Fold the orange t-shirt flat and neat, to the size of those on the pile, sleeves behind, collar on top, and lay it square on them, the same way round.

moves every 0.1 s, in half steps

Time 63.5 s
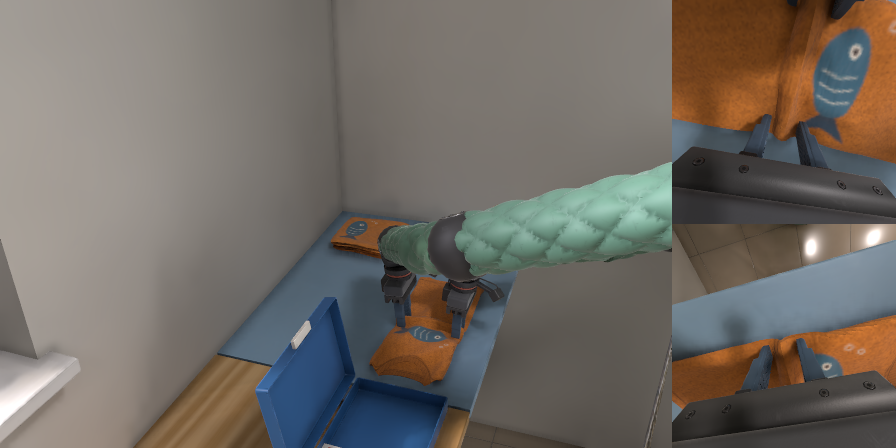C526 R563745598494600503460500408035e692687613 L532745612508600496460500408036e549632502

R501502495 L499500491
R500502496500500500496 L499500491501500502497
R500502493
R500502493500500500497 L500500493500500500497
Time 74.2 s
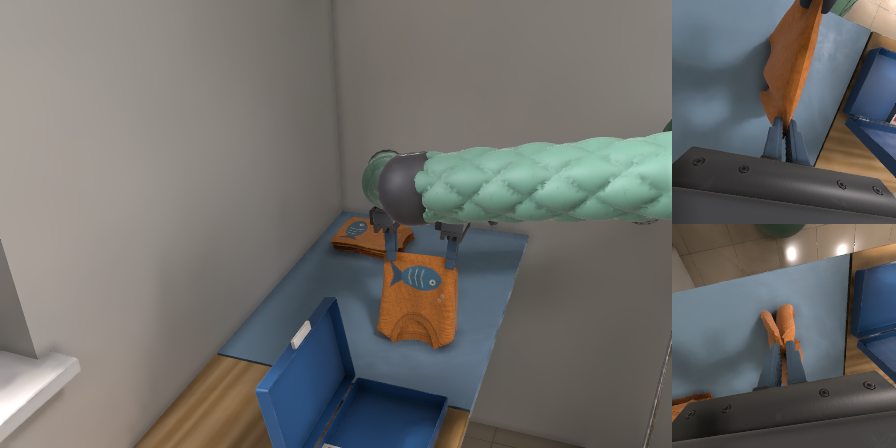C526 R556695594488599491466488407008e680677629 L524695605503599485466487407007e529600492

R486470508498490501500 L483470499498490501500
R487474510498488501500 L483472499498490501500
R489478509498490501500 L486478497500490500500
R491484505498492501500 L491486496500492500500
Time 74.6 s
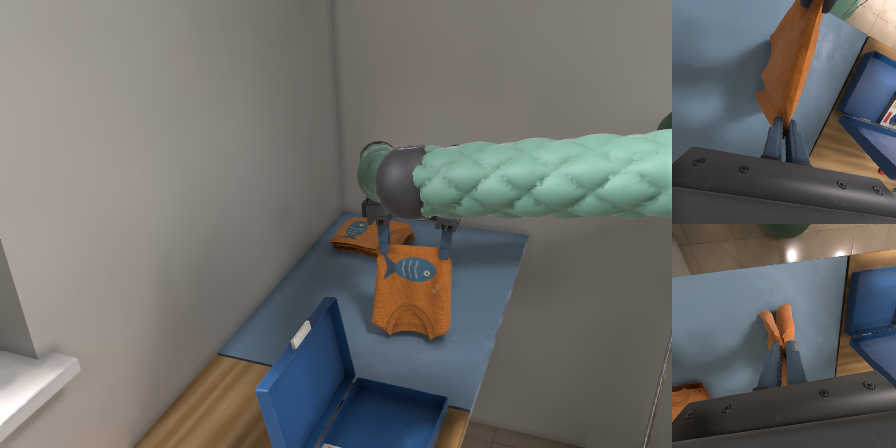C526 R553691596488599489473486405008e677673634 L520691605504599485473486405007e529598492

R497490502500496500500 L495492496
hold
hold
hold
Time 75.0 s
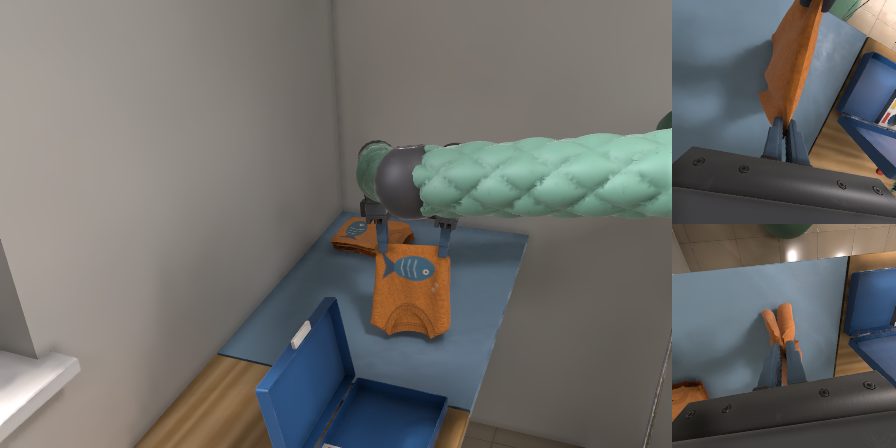C526 R553690597488599489474486404008e676673634 L520690605504599485474486405007e529597492

hold
hold
hold
hold
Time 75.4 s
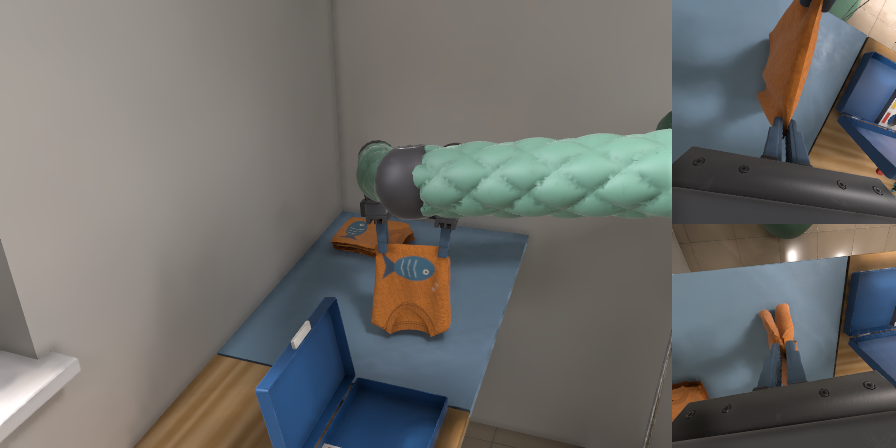C526 R553690597488599489474486404008e676673634 L520690605504599485474486405007e529597492

hold
hold
hold
hold
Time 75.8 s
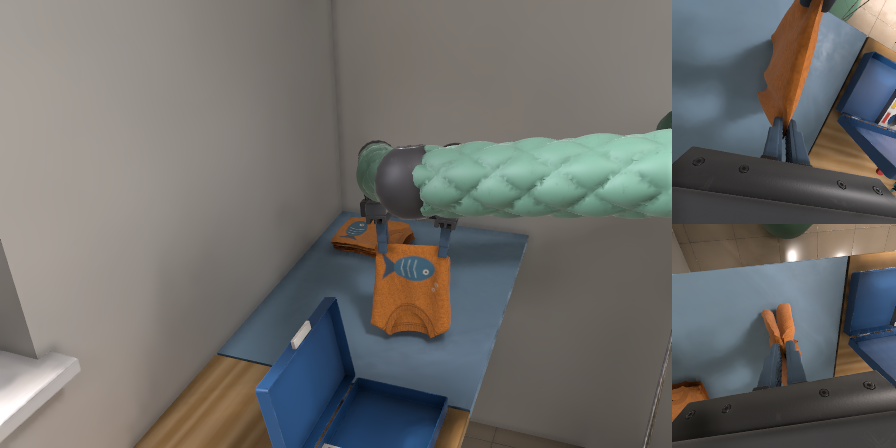C526 R553690597488599489474486404008e676673634 L520691605504599485474486405007e529598492

hold
hold
hold
hold
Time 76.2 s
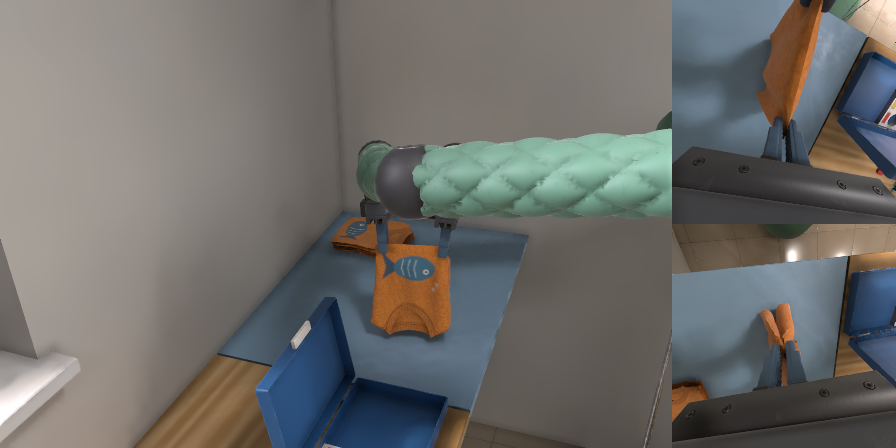C526 R553690597488599489474486404008e676673634 L520691605504599485474486405007e529598492

R502498499500498500500 L501496497500498500500
R500496500500496500500 L500496496500494500500
R498496504502492499500 L498494492502490499500
R498496508502486499500 L495494491502488499500
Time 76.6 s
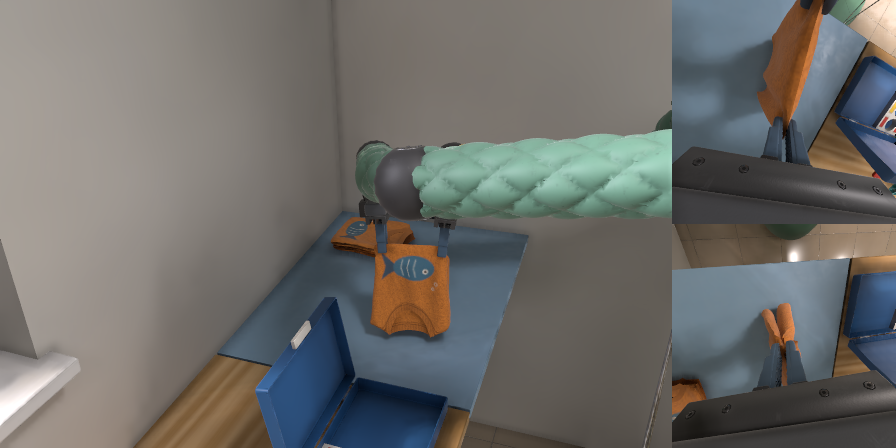C526 R552690598489599489479487403008e675672635 L519690605505599485479487403007e528598492

R497494511502482499500 L494496490502484499500
R496494512502480499500 L494496490502480499500
R494494513502476499500 L492494486502476499500
R493494516502474499500 L492492484502474499500
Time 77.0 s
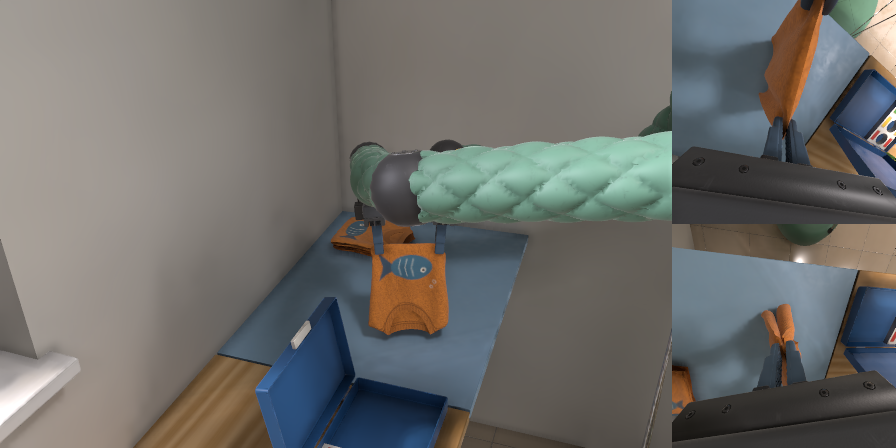C526 R551690601492599488495488401008e673668639 L517690603508599487495488401007e527598489

R492494519503470501500 L491494482503470498500
R489494521504468500500 L491494482503468498500
R486494520504468500500 L491494482504468500500
R485494521504466500500 L491492482504466500500
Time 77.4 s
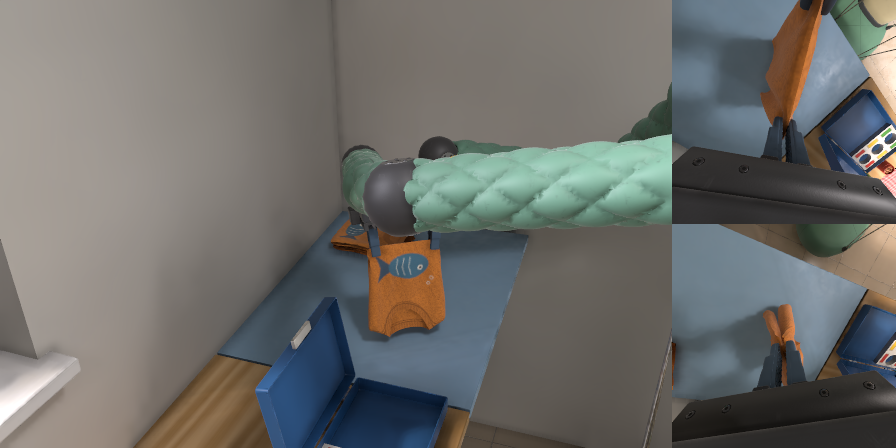C526 R548689606495599490519491402008e670663644 L515689600512599493519491402007e524599482

R485492521504466500500 L496492481504466500500
R485494521504466500500 L496494481504466500500
R483494522504464500500 L499494482504464500500
R482494520503466501500 L499494482503464501500
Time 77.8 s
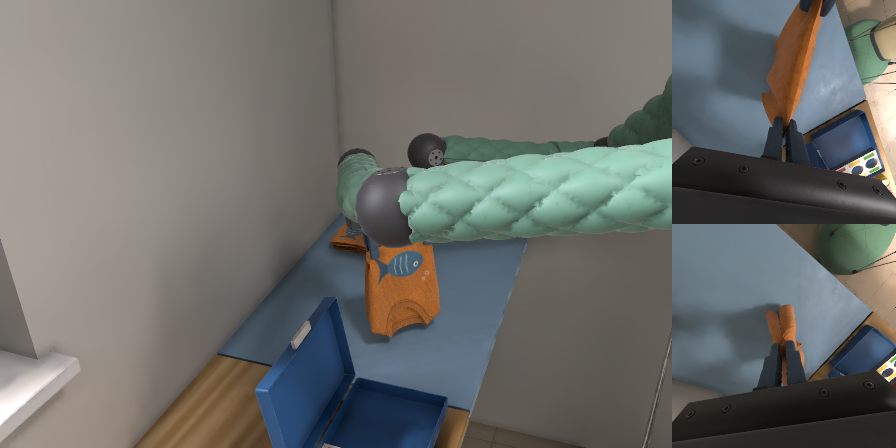C526 R544689611498600492544493410008e666657649 L513689596513599499544493410007e521600475

R481494519503466501500 L500494484503466501500
R480494517505468501500 L501494486504468500500
R482494516505470501500 L503496486504470500500
R484496512504470502500 L505496485504470502500
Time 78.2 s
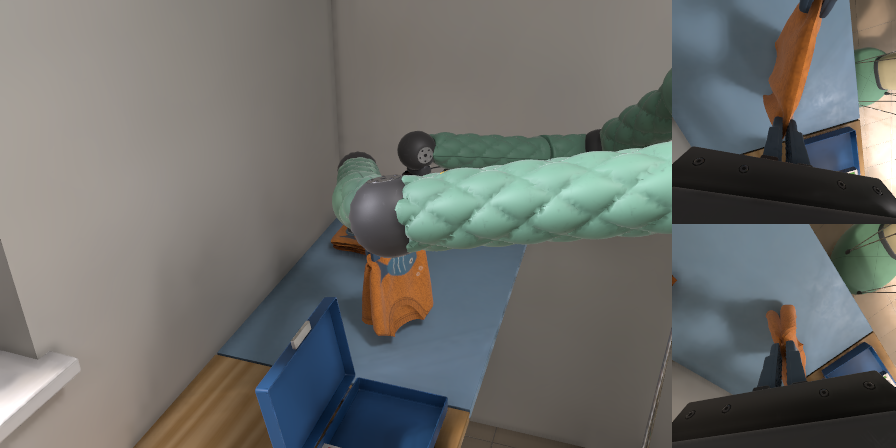C526 R540688616499600494564496424008e661653652 L513689594512599504564496424007e519600469

R484496512504470502500 L506496487504470502500
R483496510504472502500 L509494488504472502500
R481496511504470502500 L509496488504470502500
R480496510505468504500 L509496488504468502500
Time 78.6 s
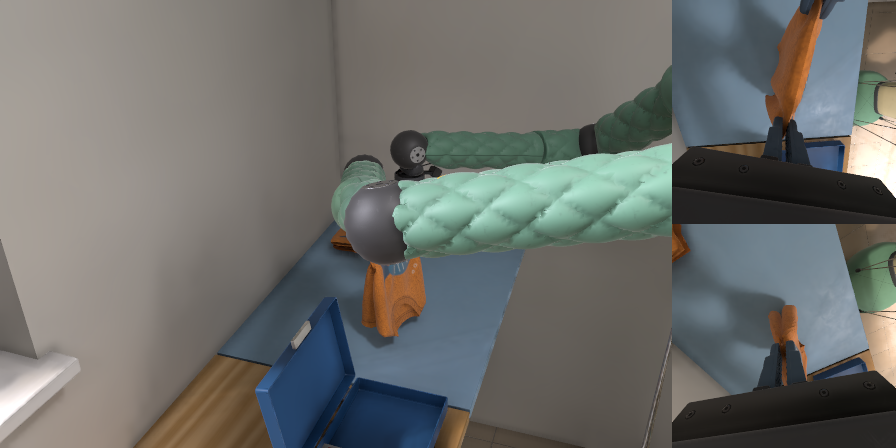C526 R535688618499600497580499441008e658650654 L515688591508599510580499441007e517600464

R478496511505466504500 L512496488505466504500
R478496511505466504500 L513496490505466504500
R477496509503466505500 L514498489503466505500
R476496507503466505500 L515498491503466505500e500498504
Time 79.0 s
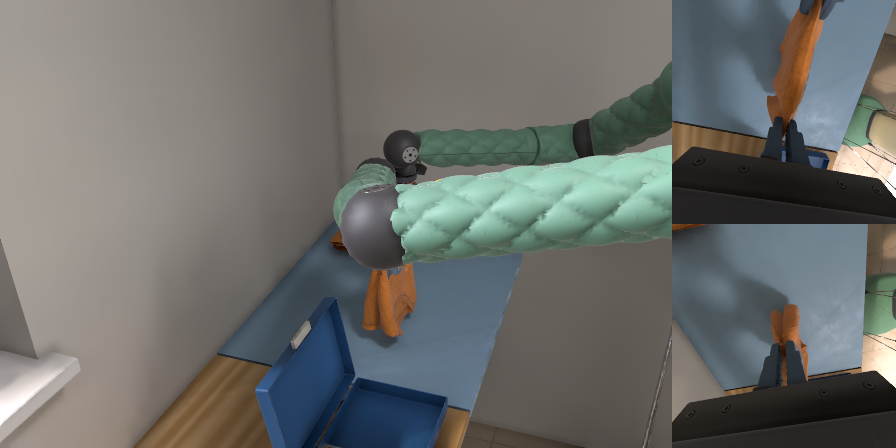C526 R530688621496600499593503463008e654647655 L517689590502599514593503463007e515599459

R475496506504466507500 L515496493503466505500
R477496504504468507500 L515496493503468505500
R478496502503468505500 L516496495503468505500
R478496502501468506500 L514496496501468506500
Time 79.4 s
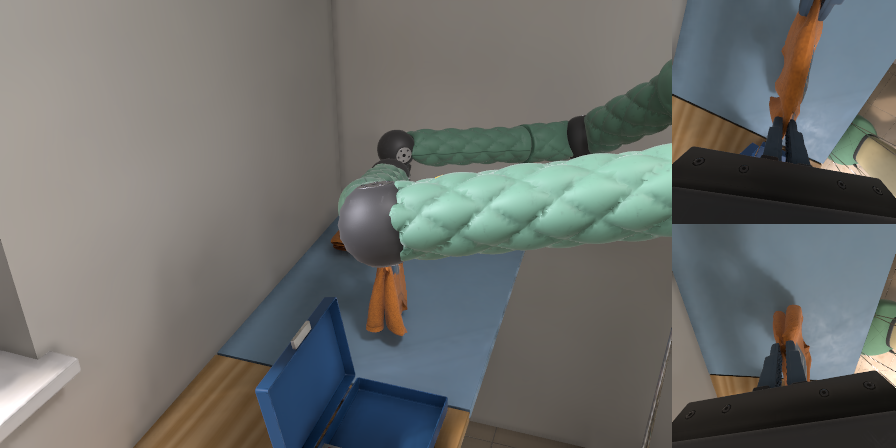C526 R524688623492600500599508488008e651645656 L520688589494599516599508488007e515597458

R478494499501470506500 L512496497501470506500
R481496500501474506500 L513496499501472506500
R482496497501476506500 L513498499500476504500
R486496497500478504500 L512496500500480504500
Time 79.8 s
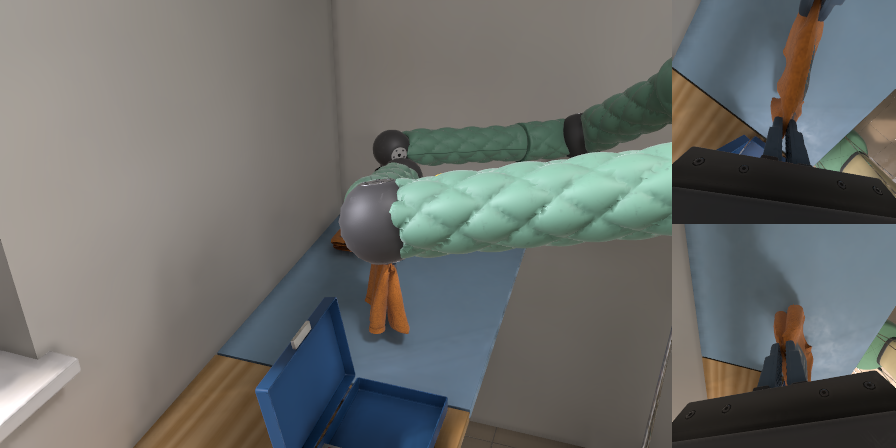C526 R520688623488599498599512508008e649643656 L522689589487598514599512508007e515597460

R488496496500482504500 L511496498500482504500
R491496496502486503500 L508496498499484503500
R493496497501490502500 L506496499501488502500
R496496498501492502500 L503496498501494502500
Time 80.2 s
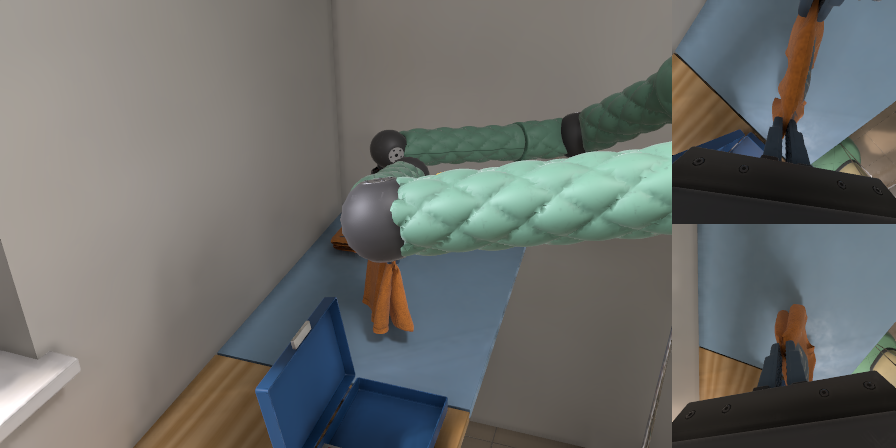C526 R517688623486599498597514518008e647643656 L524688589484598513597514518006e516597462

hold
hold
hold
hold
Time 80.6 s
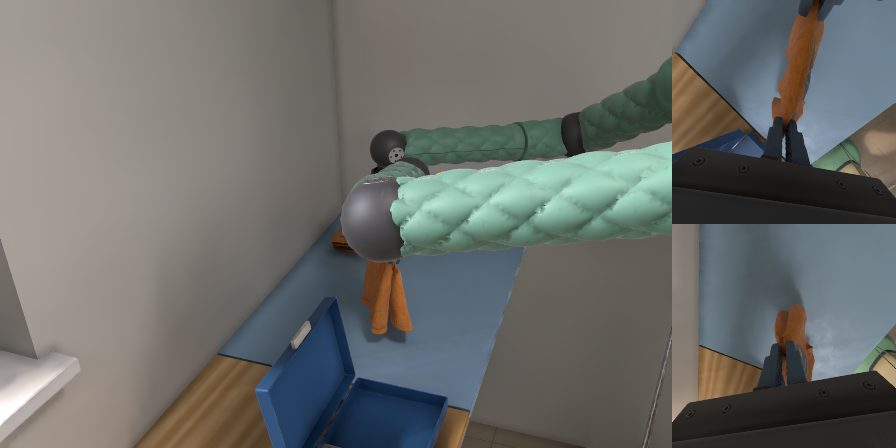C526 R517688623486599498597514519008e647642656 L524688589484598513597514518006e516597462

hold
hold
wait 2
Re489526478
Re490550464
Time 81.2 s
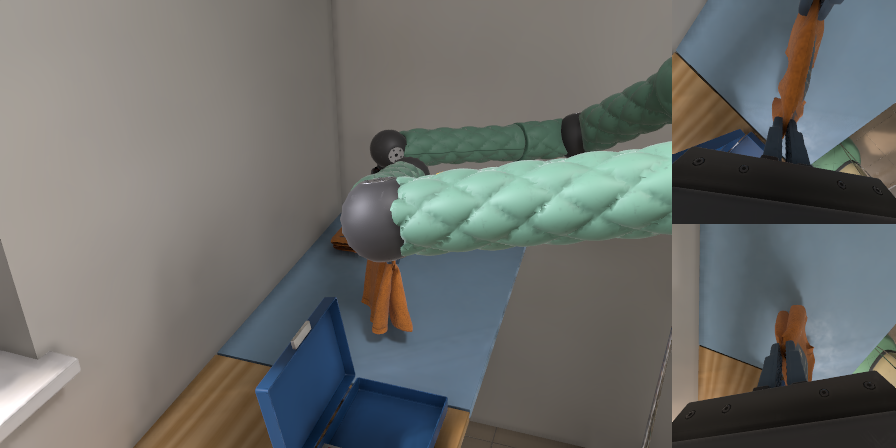C526 R517688623486599498597514519008e648644655 L523688589484598513597514518007e516597462

Re489562455
R502496496500500500500e489562451
Re486560445
Re485560444
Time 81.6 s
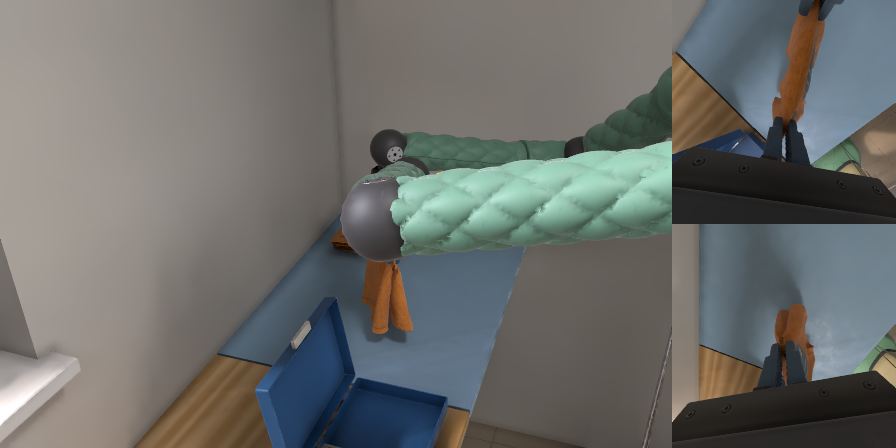C526 R517688623486599497597514519008e648657646 L523688589484598513597514518006e516597462

Re482558443
Re481550446
hold
hold
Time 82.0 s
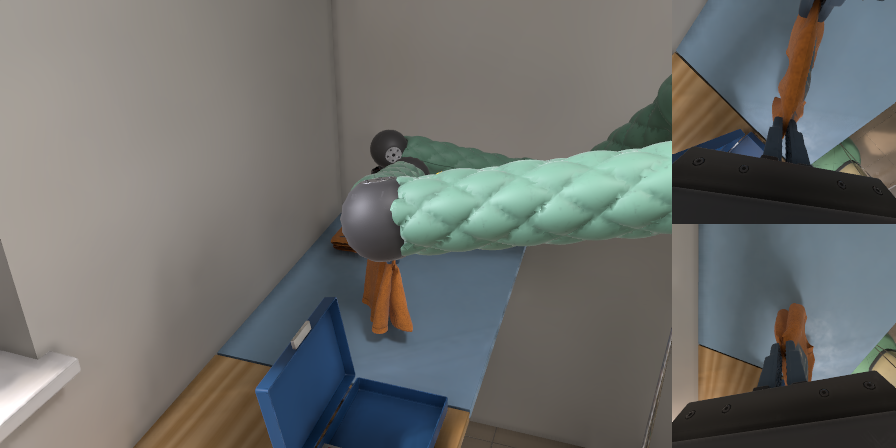C526 R517688623486599497597514519008e647667636 L523688589484598513597514518006e516597462

hold
hold
hold
B502500498
B505500493
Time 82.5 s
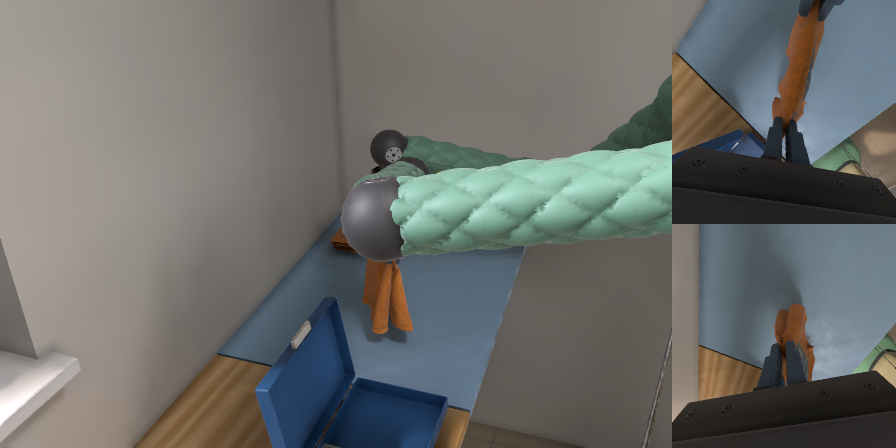C526 R518688623486599498597514518008e647667637 L524688590484598513597514518006e515597462

B508501488
B511501484
L502498499 B514501479
B517501475
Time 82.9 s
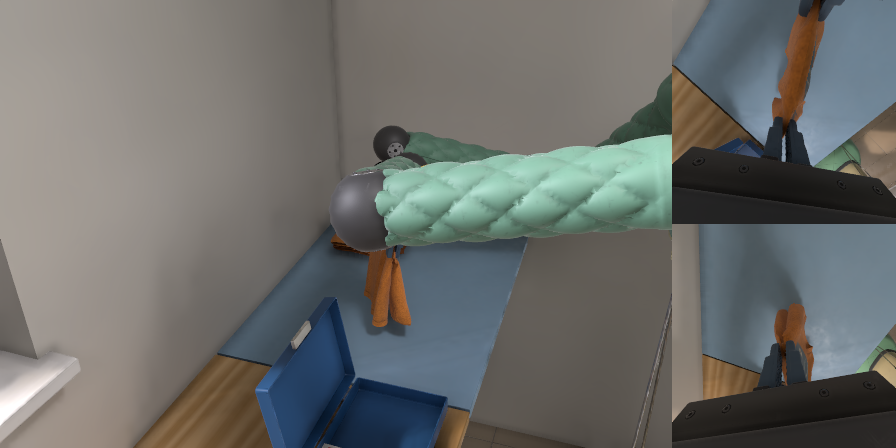C526 R520688631486599498598514514008e650667639 L524688598484598514598514513006e510597471

B520502471
B522502468
B525502464
B526501461
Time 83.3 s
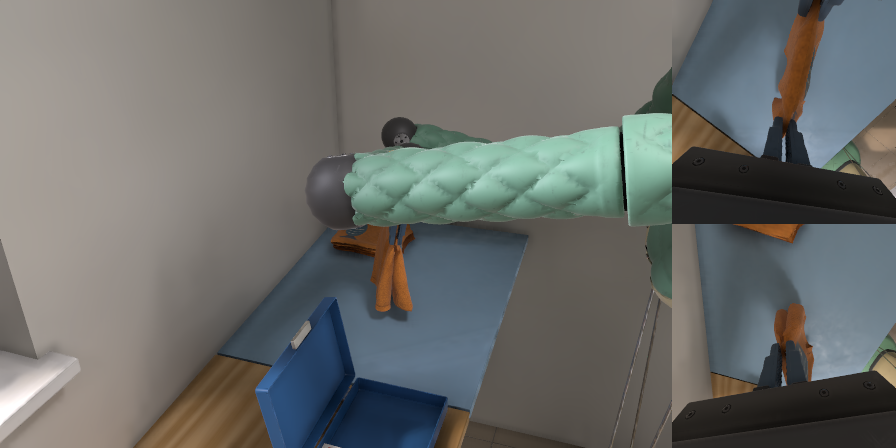C526 R526688648486599500599514504008e656667643 L527688614486598515599514504007e501597489

B527501460
B529502458
B530502457
B530502456
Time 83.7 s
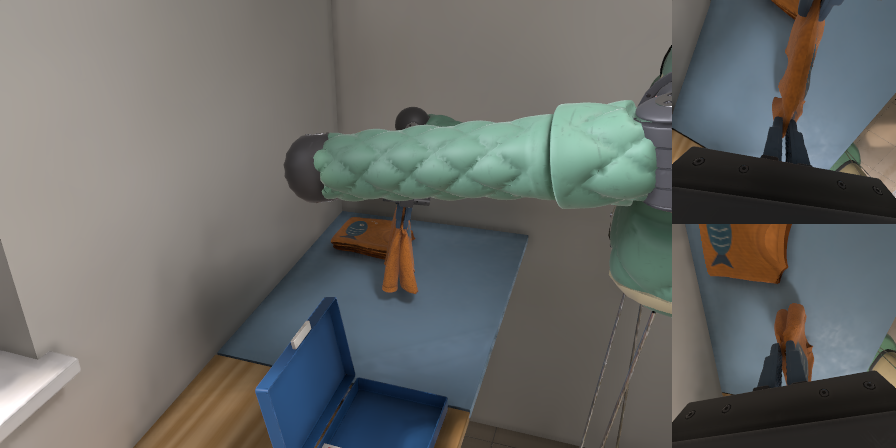C526 R536688668486599501599514492008e665667647 L533689635488598517599514491007e491597514

B530502456
B530501456
B528501459
B527502460
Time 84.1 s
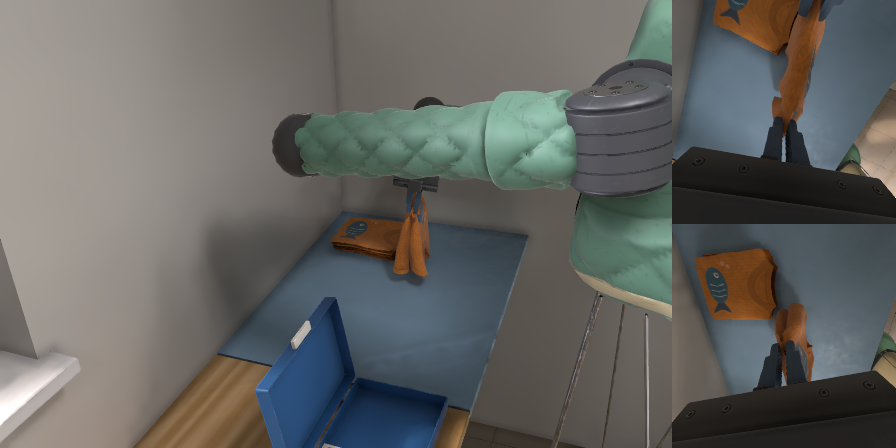C526 R550688688486599503597514479008e674666649 L542689655490598518597514478006e484597542

B526502462
B524501465
B521501469
B519502472
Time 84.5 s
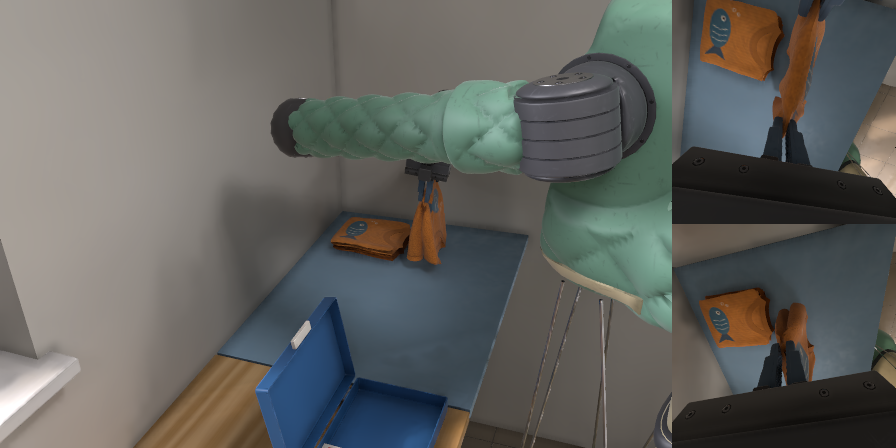C526 R562688703487599505594514468008e682667651 L551689671492598519594514468006e482597564

B517502475
B514501479
B511500484
B508500489
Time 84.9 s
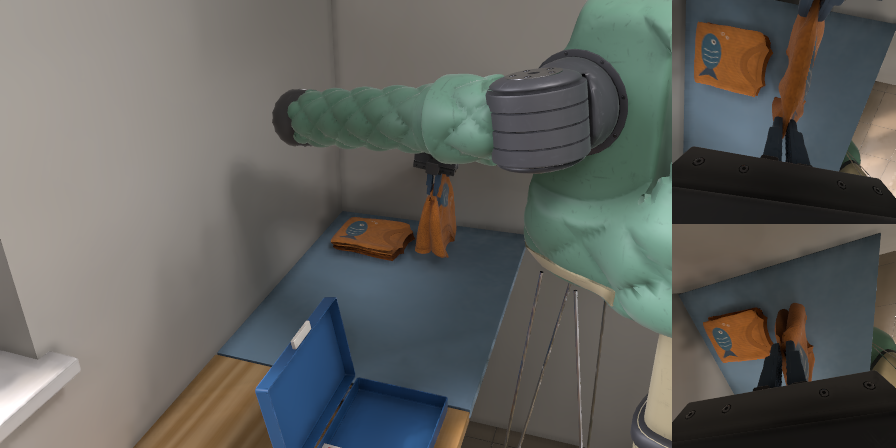C526 R571688711487599506591514462008e687667651 L558689680493598520591514462006e481597578

B505501493
hold
hold
hold
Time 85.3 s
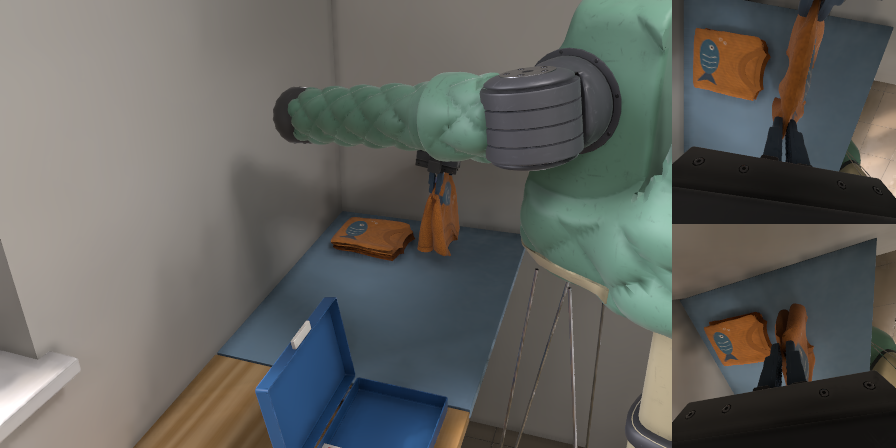C526 R573688712487599506591514461008e688667651 L559688681494598520591514461006e481597580

hold
hold
hold
hold
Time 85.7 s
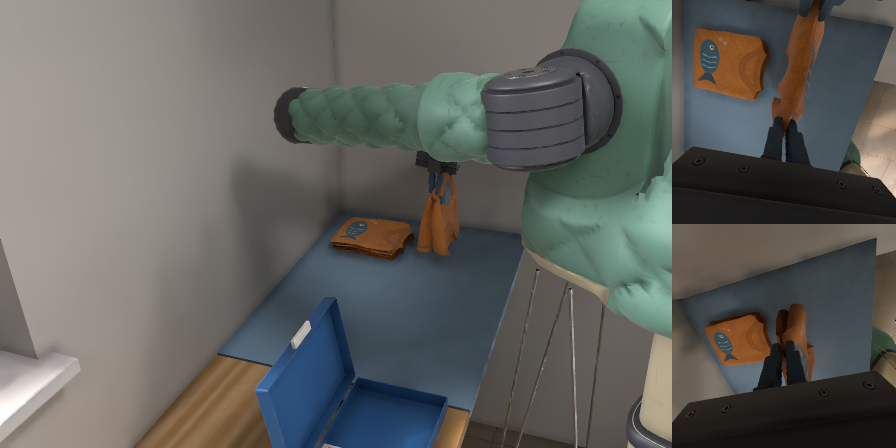C526 R573688712487599506591514461008e688667651 L559689681494598520591514461006e481597580

hold
hold
hold
hold
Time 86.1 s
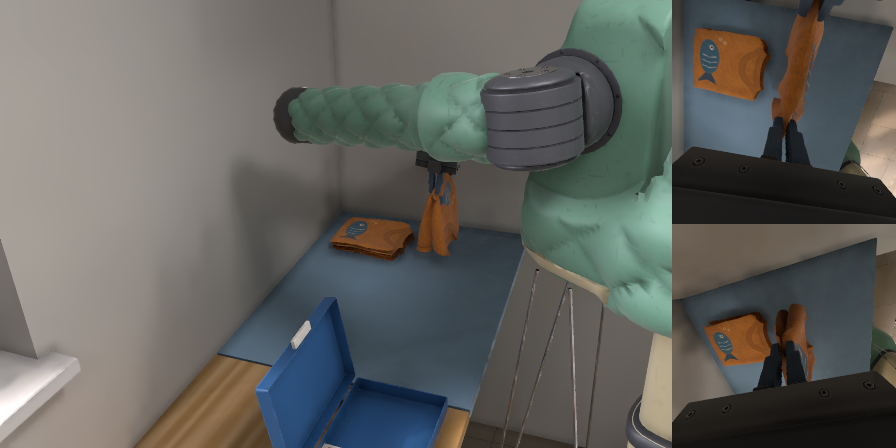C526 R572688712487599506591514461008e688667651 L559688681494598520591514461006e481597580

hold
R496498500 L496498498
R490500502 L491498500
R483504503 L483504503
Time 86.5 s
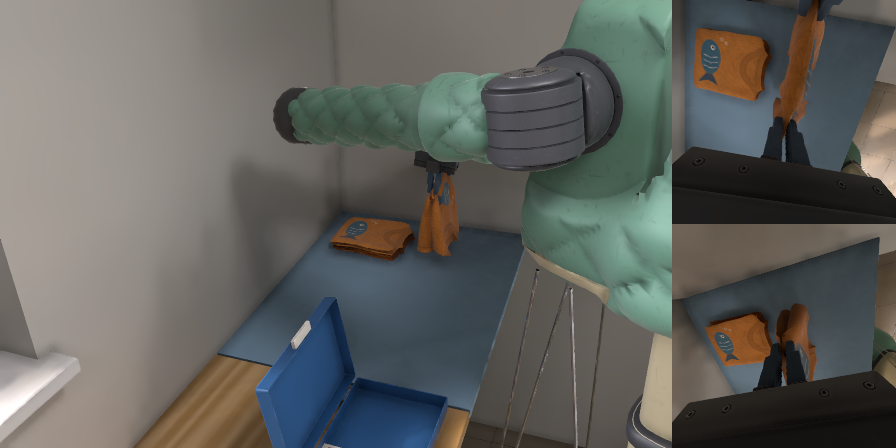C526 R571689713487599506591514461008e686667652 L558689682494598520591514461006e481597580

R478508505501500498500 L476508504
R472510507 L473510505503498499500
R472508507 L473508505
R483504503 L484504501
